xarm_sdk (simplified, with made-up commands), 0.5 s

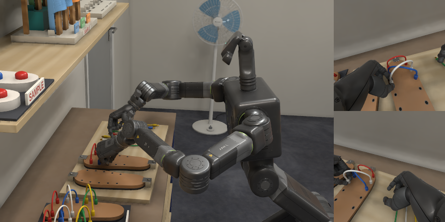R 563 -56 85, 7 47 -88, 99 -15 0, 10, tips 15 29 124, 15 65 126, 6 43 74, -10 40 66, -21 39 59. L 591 111 58, 1 -41 -91, -100 1 -2, 0, tips 15 -36 123, 17 -57 125, 7 -45 63, -10 -43 56, -22 -42 51. Base. Camera 469 1746 911, -6 -93 -37, -100 5 3
right.set_servo_cartesian([563.0, -56.5, 84.9, -179.8, -28.2, 81.2])
right.set_gripper_position(89)
right.move_thumb(14.6, 28.9, 124.3)
right.move_index(15.1, 64.6, 125.5)
right.move_middle(6.3, 43.5, 74.1)
right.move_ring(-9.6, 39.9, 65.7)
right.move_little(-21.3, 39.1, 59.3)
left.set_servo_cartesian([590.7, 111.0, 58.3, -179.0, -24.2, -91.0])
left.set_gripper_position(0)
left.move_thumb(15.4, -36.5, 123.5)
left.move_index(17.1, -56.7, 125.1)
left.move_middle(6.8, -44.9, 63.0)
left.move_ring(-10.0, -43.3, 56.0)
left.move_little(-22.0, -42.1, 51.2)
base.move(0.0, 0.0, 0.0)

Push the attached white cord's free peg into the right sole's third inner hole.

right.set_servo_cartesian([562.8, -56.6, 84.9, -179.8, -28.2, 81.2])
right.set_gripper_position(90)
right.move_thumb(14.1, 28.9, 124.3)
right.move_index(15.3, 64.4, 124.7)
right.move_middle(6.3, 43.6, 73.7)
right.move_little(-21.1, 39.5, 58.7)
left.set_servo_cartesian([590.4, 111.1, 55.9, -179.1, -24.1, -90.9])
left.set_gripper_position(23)
left.move_thumb(15.5, -34.9, 123.6)
left.move_index(17.3, -59.7, 125.5)
left.move_middle(6.8, -45.0, 62.9)
left.move_ring(-10.0, -43.4, 55.6)
left.move_little(-21.6, -42.1, 51.3)
